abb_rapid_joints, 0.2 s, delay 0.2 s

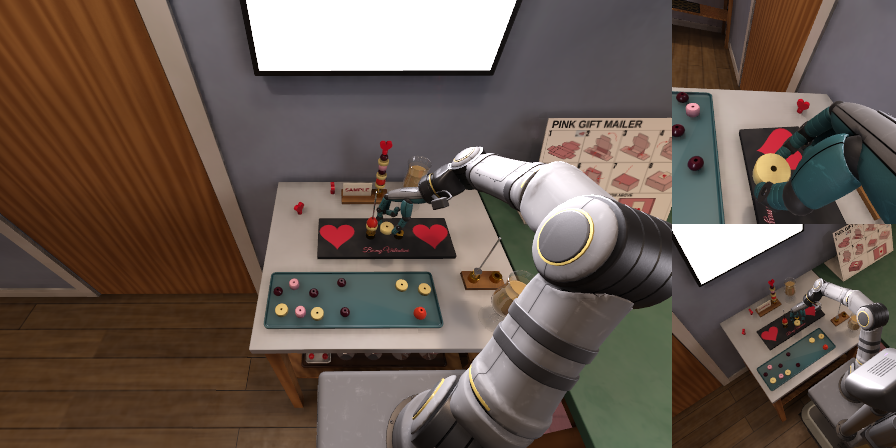R joints 47 29 39 100 30 60 -67, 462 33 166, -32 28 -91, 67 75 -1, 15, tips 13 20 105, 13 58 105, 6 37 56. Torso joints 547. Base. Head -1 50. Camera 17 157 696, 65 -1 -76, -1 -100 0
MoveAbsJ [46.7,28.7,39.2,99.8,29.8,60.1,-66.6], vmax, fine, tool0;
g_MoveTo 15.2;
Set_thumb [13.1,19.9,104.5];
Set_index [12.5,58.1,105.3];
Set_middle [5.6,37.3,56.2];
Set_torso [547.3];
Set_base [0.0,0.0,0.0];
Set_head [-0.7,49.6];

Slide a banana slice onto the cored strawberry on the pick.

MoveAbsJ [38.1,28.5,35.4,89.0,30.0,53.0,-45.5], vmax, fine, tool0;
g_MoveTo 0.3;
Set_thumb [14.1,27.5,103.5];
Set_index [13.5,51.4,104.2];
Set_middle [5.6,37.3,54.8];
Set_base [-0.1,-0.1,0.0];
